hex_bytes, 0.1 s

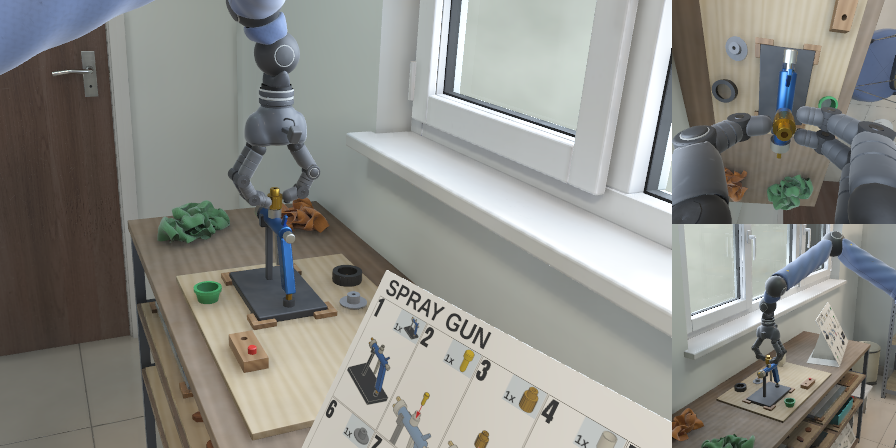R -97 407 1191, -1 100 -1, -90 -1 -43, 27, tips 0 -25 158, 15 24 161, -15 24 160. Camera 603, 1 35 94, 100 -3 0

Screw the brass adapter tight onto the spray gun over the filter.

7FA7FC8048017F85A0D25800800800800800800800800800
